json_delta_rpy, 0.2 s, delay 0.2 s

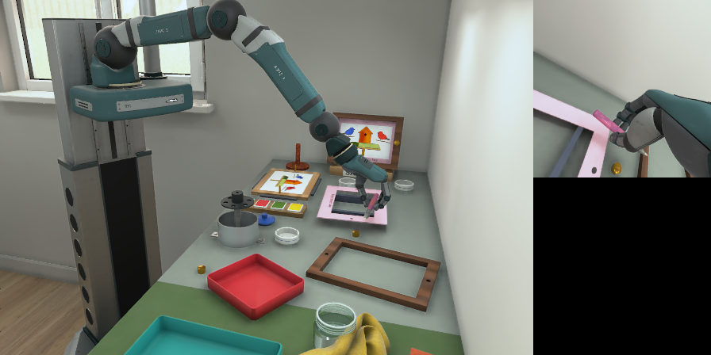R 684 356 79, 1 15 -99, 95 30 6, 10, tips 15 34 124, 24 58 125, 6 59 125. Base. Camera 1226 -539 507, -68 65 -34, 69 72 0

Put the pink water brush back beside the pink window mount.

{"arm": {"position": {"x": -5.8, "y": 14.2, "z": -2.9}, "rotation": {"roll": -2.0, "pitch": 0.1, "yaw": 3.4}, "grip": 0.00}}
